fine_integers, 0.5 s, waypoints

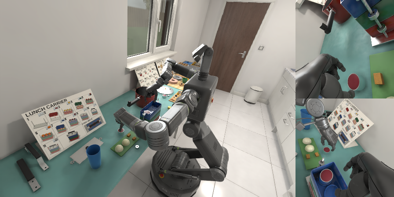R 304 175 229, -10 14 -98, 80 60 0, 31, tips 15 15 124, 15 78 126, 6 43 73, -10 40 63, -22 40 58. L 399 394 68, 18 11 -98, -51 86 0, 34, tips 15 -14 124, 15 -82 126, 6 -44 74, -10 -40 66, -21 -39 59. Base. Camera -111 937 764, 43 -74 -51, -84 -54 9
30369,17533,22922,-13377,-26646,-1231,3135,1492,1460,12440,1517,7850,12566,640,4341,7283,-1030,4040,6252,-2164,3971,5768,39936,39363,6811,-7782,28361,814,3353,1541,-1438,12437,1534,-8198,12552,598,-4385,7358,-987,-4014,6564,-2099,-3932,5923,0,0,0

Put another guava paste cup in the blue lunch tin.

35028,-681,24866,-19050,-24347,-634,3108,1492,1471,12442,1519,7869,12568,641,4364,7317,-1030,4054,6576,-2151,3953,5934,39933,39356,6830,-7771,28366,822,3725,1484,-1103,12434,1505,-8256,12532,599,-4370,7440,-987,-4013,6589,-2103,-3920,6006,3,1,-2
